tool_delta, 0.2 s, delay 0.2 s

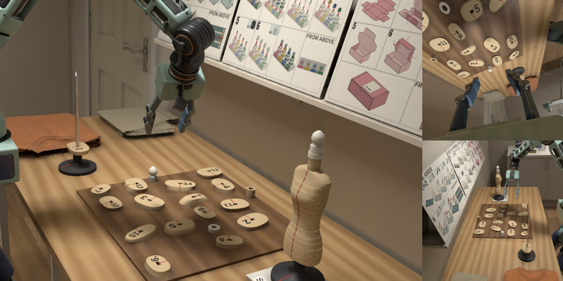R -82 392 1200, -21 84 50, -93 -1 -37, 72. Base. Camera 634, 2 33 94, 100 -7 0

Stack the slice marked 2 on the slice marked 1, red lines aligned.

R577432517534499549500 B500500500
